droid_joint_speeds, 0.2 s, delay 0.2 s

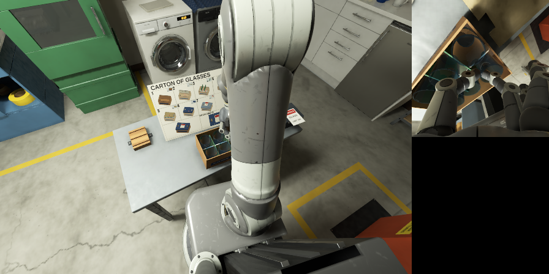R joints -12 18 -24 128 -17 62 100, 379 -87 107, -31 -7 -95, -58 -78 25, 0, tips 0 -11 175, 30 107 170, 0 10 178, -30 106 170. Torso joints 717. Base. Camera 7 140 772, 52 -13 -84, -24 -97 0

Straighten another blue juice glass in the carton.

[0.00, 0.02, 0.00, 0.01, 0.02, -0.03, 0.00, 1.00, 0.000, 0.010, -0.004, 0.000, -0.005, 0.001, 0.000, -0.016, -0.005, 0.000, -0.005, 0.001, 0.000, 0.000, 0.000, 0.00]
